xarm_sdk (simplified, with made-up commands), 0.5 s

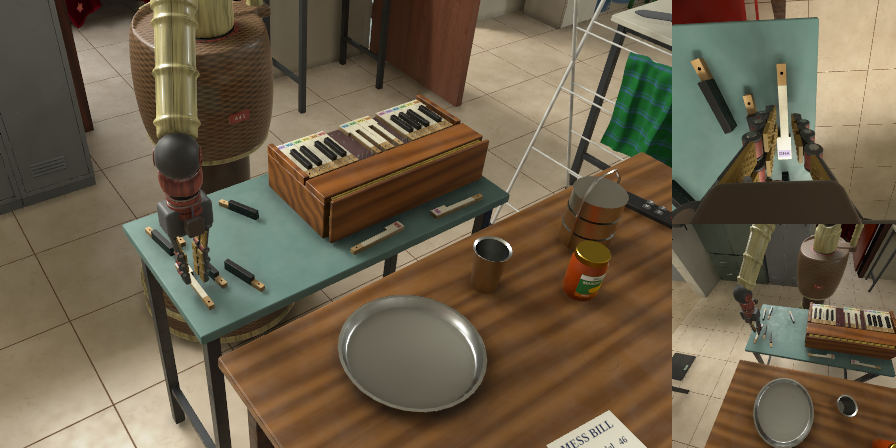R 644 -358 45, 0 0 -100, -1 -100 0, 20. Base. Camera 1565 -721 975, -61 47 -64, 59 81 4
arm.set_servo_cartesian([643.7, -358.1, 45.3, -180.0, -0.2, -0.8])
arm.set_gripper_position(127)
base.move(0.0, 0.0, 0.0)

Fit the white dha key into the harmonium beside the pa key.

arm.set_servo_cartesian([645.6, -357.3, 26.6, -180.0, -0.2, -0.8])
base.move(0.0, 0.2, 0.0)
